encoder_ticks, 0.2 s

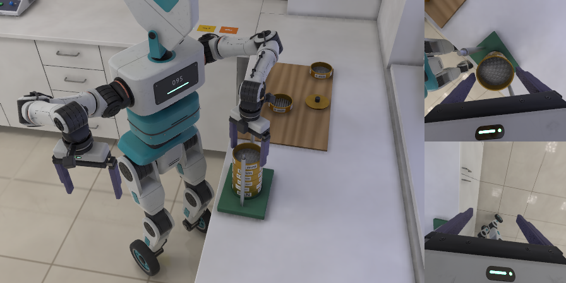R joints 158 59 -136 71 -67 115 -124, 398 -501 353, 0 0 -100, -79 -62 0, 128. L joints 114 9 -100 73 115 -91 -25, 489 16 205, 0 0 -100, 100 5 0, 119. Torso joints 392. Base. Camera 1216 -794 1265, -55 49 -68, 68 73 -3
3842,2724,505,2859,1286,3354,635,128,3347,2154,906,2883,3353,1010,1761,119,392,0,0,2048

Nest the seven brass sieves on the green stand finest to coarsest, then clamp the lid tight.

3843,2726,505,2862,1285,3354,636,128,3386,2139,920,2835,3383,964,1739,119,393,0,0,2048
